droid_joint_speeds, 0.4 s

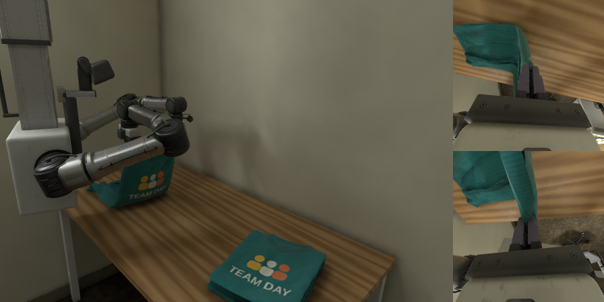R joints 106 15 -76 121 111 -90 93, 310 32 305, -1 12 -99, 29 -95 -11, 4. L joints 111 24 -94 90 109 -101 -97, 521 95 304, -5 10 -99, 28 -95 -11, 4. Torso joints 210. Base. Camera 99 -1260 690, 44 85 -29, 89 -45 3

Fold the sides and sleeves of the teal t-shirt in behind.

[0.21, -0.37, 0.02, -0.28, 0.05, -0.06, 0.12, 0.96, 0.08, 0.32, 0.08, 0.15, 0.13, -0.08, -0.11, 0.96, 0.000, 0.000, 0.000, 0.000]
